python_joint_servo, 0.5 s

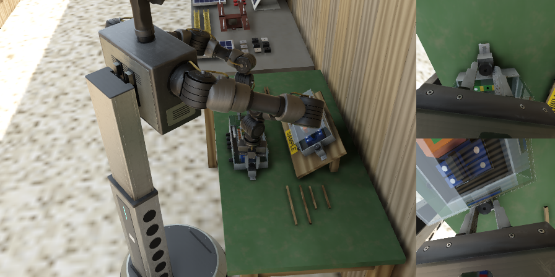R joints 69 36 -116 122 -65 -35 -50, 321 -243 55, 0 0 -100, 67 -74 0, 32. L joints 67 -1 -97 63 -74 -17 8, 511 23 55, 0 0 -100, 58 -81 0, 32. Torso joints 922. Base. Camera -591 -1209 1329, 45 62 -65, 78 -62 -5
right.servo_j([1.197, 0.628, -2.023, 2.129, -1.129, -0.609, -0.878])
right.gripper.move(0.032)
left.servo_j([1.177, -0.010, -1.688, 1.092, -1.286, -0.298, 0.133])
left.gripper.move(0.032)
torso.move(0.922)
base.move(0.000, 0.000, 0.000)

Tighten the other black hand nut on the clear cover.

right.servo_j([1.196, 0.623, -2.036, 2.114, -1.108, -0.608, -1.219])
right.gripper.move(0.000)
left.servo_j([1.147, -0.012, -1.641, 1.062, -1.302, -0.339, 0.390])
left.gripper.move(0.001)
